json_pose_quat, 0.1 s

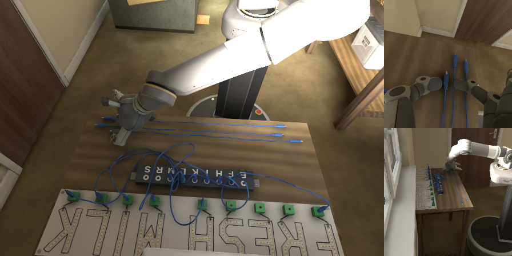R 569 -330 28, 11 -63 -77, -93 -34 14, 23, tips 0 -24 158, 30 125 157, 0 22 160, -30 125 157. Base. Camera 892 53 645, -54 -19 -82, -35 94 2
{"arm": {"position": [0.569, -0.330, 0.028], "rotation": [0.246, 0.785, -0.518, 0.236], "gripper": 0.023, "thumb": [0.000, -0.024, 0.158], "index": [0.030, 0.125, 0.157], "middle": [0.000, 0.022, 0.160], "ring": [-0.030, 0.125, 0.157]}, "base": [0.000, 0.000, 0.000]}

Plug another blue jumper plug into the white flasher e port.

{"arm": {"position": [0.569, -0.330, 0.019], "gripper": 0.014, "thumb": [0.000, -0.020, 0.158], "index": [0.030, 0.126, 0.156], "middle": [0.000, 0.017, 0.160], "ring": [-0.030, 0.124, 0.157]}}
